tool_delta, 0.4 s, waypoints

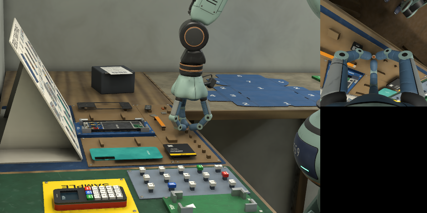R 94 424 1341, 0 100 1, 27 1 -96, 12, tips 0 -14 133, 12 7 133, -12 7 133. Base. Camera 435, 1 26 96, 100 -6 0

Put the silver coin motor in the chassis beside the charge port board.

R500500501500500500490t500505500i496498500m504497500
